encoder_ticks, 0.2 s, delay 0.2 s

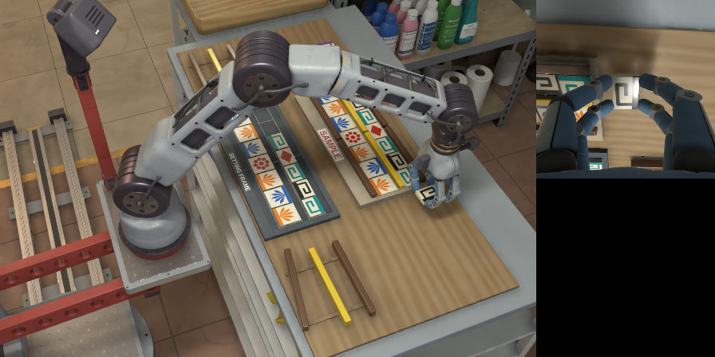R joints 23 33 76 0 71 63, 901 -251 62, 0 0 -100, 7 -100 0, 31, tips 18 -23 146, 18 24 146, -18 23 146, -18 -24 146. Torso joints 245. Base. Camera 245 -946 1165, 23 60 -77, 93 -36 0
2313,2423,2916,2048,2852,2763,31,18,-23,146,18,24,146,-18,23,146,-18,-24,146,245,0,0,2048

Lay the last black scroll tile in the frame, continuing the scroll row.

2242,2279,3144,2047,2768,2572,17,18,-13,143,18,10,142,-18,11,142,-18,-12,143,245,0,0,2048
